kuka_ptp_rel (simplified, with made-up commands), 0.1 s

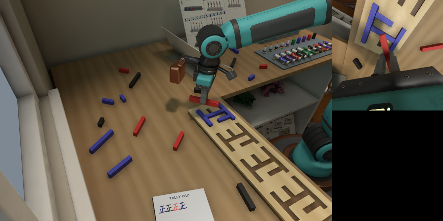R joints -43 -3 111 0 72 22, 463 375 89, 1 0 -100, -36 93 0, 13. Base. Camera 92 987 644, 51 -56 -66, -74 -67 -1

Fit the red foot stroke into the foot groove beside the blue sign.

PTP_REL {A1 -1.11, A2 -1.35, A3 1.38, A4 0.44, A5 -0.16, A6 5.22}
GRIP(0.0)
